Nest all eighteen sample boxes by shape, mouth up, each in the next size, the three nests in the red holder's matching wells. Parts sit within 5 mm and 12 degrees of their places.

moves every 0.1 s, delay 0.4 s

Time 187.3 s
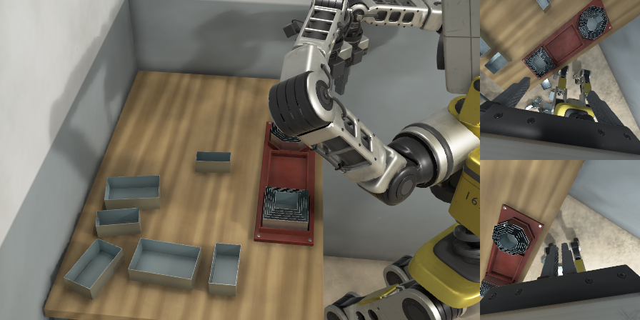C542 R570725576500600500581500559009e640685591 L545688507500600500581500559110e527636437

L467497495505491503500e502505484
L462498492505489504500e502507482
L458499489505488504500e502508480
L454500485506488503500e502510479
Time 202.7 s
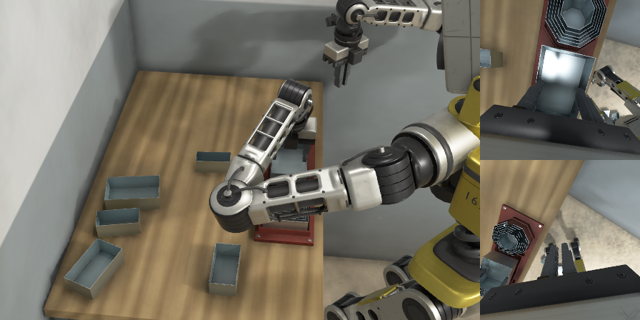C542 R570725576500600500581500559009e640685591 L535745523502598517599500490063e502712452

L500502500500500500490
L500501500500500500490
L500500500500500500495
hold
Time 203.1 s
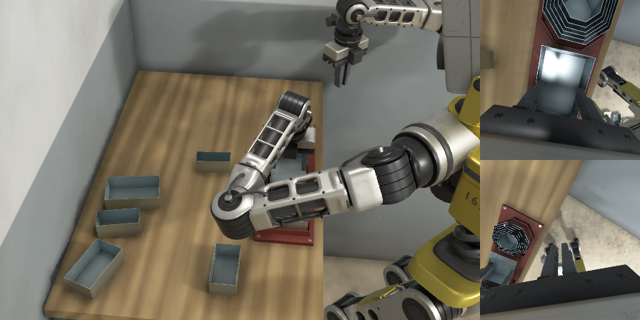C542 R570725576500600500581500559009e640685591 L535751524502598517599500490063e502714451

hold
L500498500
L500487500
L498476499500499500490
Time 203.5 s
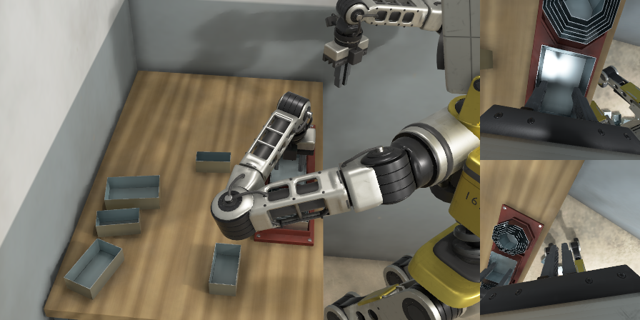C542 R570725576500600500581500559009e640685591 L535751523502599517599500490048e502714451

L491474498500495500500
L480480496499489500500
L462489493498480500500
L446496490497472500500
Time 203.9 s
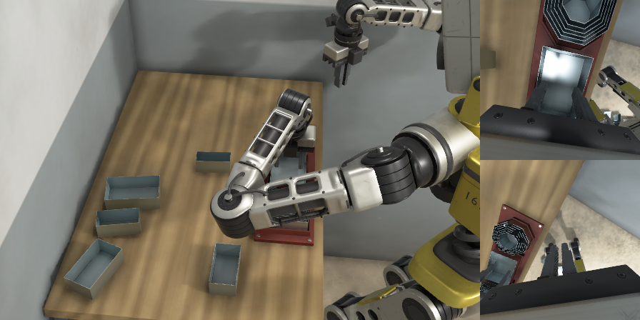C542 R570725576500600500581500559009e640685591 L534746523502598517600500490038e502712452

L437500488496467499500
L433500487496465499500
L432500487497464499500
L431500487497464498500
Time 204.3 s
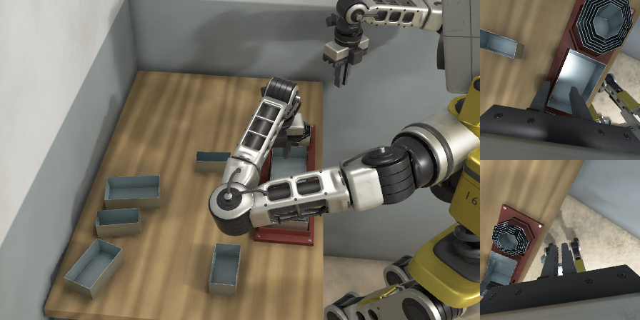C542 R570725576500600500581500559009e640685591 L519741521497599515598500518038e501707446

L431500487497463498500
L431501487498463498500
L431500487498464498500
L433501488498465498500
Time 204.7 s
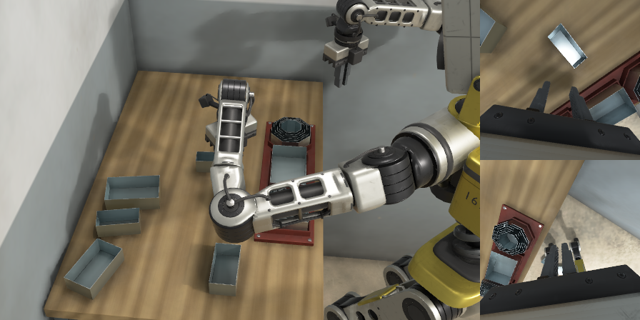C542 R570725576500600500581500559009e640685591 L490740515495600507576499565038e501705442

L441503490499469498500
L449506491499473498500
L457507493499478499500
L468509495499483500500
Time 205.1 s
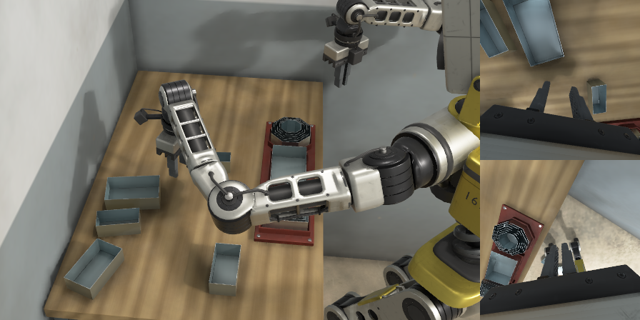C542 R570725576500600500581500559009e640685591 L461741509497600502531499595038e500704449

L479509497499489501500
L490505499500495501500
L497501501
hold
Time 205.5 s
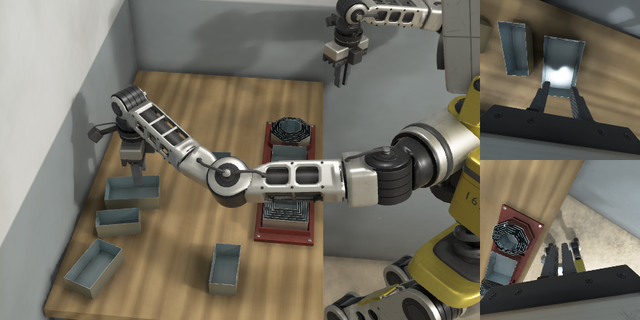C542 R570725576500600500581500559009e640685591 L443744505501600500497500600038e500700463

hold
hold
hold
L500500501
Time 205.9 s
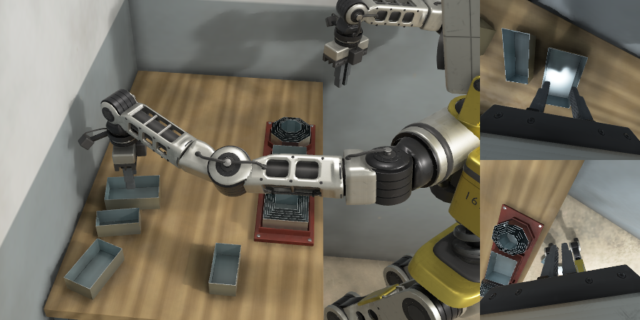C542 R570725576500600500581500559009e640685591 L440745505500600500493500600038e500699466

hold
hold
hold
L500507500
L499514500500501500500
